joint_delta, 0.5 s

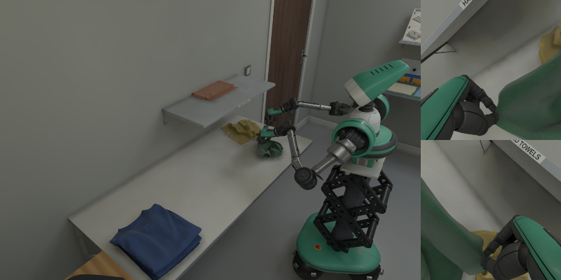R joints 60 36 -54 99 39 -55 27, 614 -62 169, 28 13 -95, 85 43 30, 0, tips 15 32 124, 17 46 124, 6 45 63, -10 43 56, -22 42 51. L joints 37 43 -36 124 13 -83 53, 537 181 170, 30 4 -95, -95 -12 -30, 0, tips 15 -41 124, 17 -56 126, 6 -45 63, -10 -43 56, -22 -42 51. Torso joints 262. Base. Camera -119 1631 1170, 50 -69 -53, -82 -58 -2

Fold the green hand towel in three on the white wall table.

R517525510545496477534500t503525491i505476487m500500500r500500500l500500500 L529509510521528493485500t503476489i504526487m500500500r500500499l500500500 B500500500
